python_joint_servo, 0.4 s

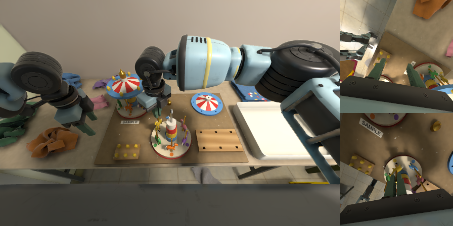R joints 121 5 -96 87 -82 85 -144, 460 51 171, -1 1 -100, 72 -70 -2, 5. L joints 116 64 -87 126 94 -93 -12, 399 283 185, -1 -1 -100, 96 29 -1, 58. Torso joints 431. Base. Head 0 51. Camera 177 0 534, 62 0 -78, 0 -100 0
right.servo_j([2.107, 0.085, -1.669, 1.520, -1.435, 1.480, -2.521])
right.gripper.move(0.005)
left.servo_j([2.026, 1.123, -1.516, 2.192, 1.644, -1.629, -0.205])
left.gripper.move(0.058)
torso.move(0.431)
base.move(0.000, 0.000, 0.000)
head.move(0.000, 0.898)

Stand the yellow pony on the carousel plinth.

right.servo_j([2.086, 0.081, -1.690, 1.527, -1.471, 1.453, -2.508])
right.gripper.move(0.000)
